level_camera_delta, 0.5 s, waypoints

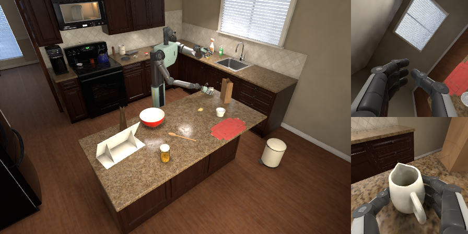R 487 1352 2451, 89 43 16, 18 0 -98, 60, tips 0 -43 145, 23 30 146, 0 35 147, -23 35 147. L 356 720 2115, 52 0 -85, -43 86 -27, 3, tips 0 11 145, 23 -9 146, 0 -9 146, -23 -10 147. Base. Camera 2303, 0 59 81, 100 0 0

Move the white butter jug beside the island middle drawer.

R482425480500504500485t500514499i500496499m500491499r500490499 L500500500500500500499t500500500i500500500m500500501 B500500500
